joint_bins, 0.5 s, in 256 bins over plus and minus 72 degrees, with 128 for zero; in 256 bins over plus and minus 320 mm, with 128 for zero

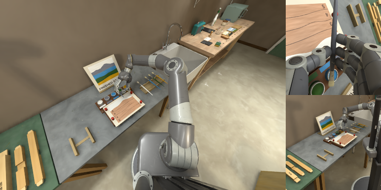R joints 7 66 55 72 -36 104 -106, 493 357 148, -70 35 -62, -12 80 59, 5, tips 0 -15 174, 30 12 178, 0 13 178, -30 13 177. Torso joints 769. Base. Camera 13 158 778, 58 1 -81, 2 -100 0

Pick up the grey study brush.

122 141 132 131 151 115 144 0 128 128 128 128 128 128 128 128 128 128 128 128 128 128 128 128
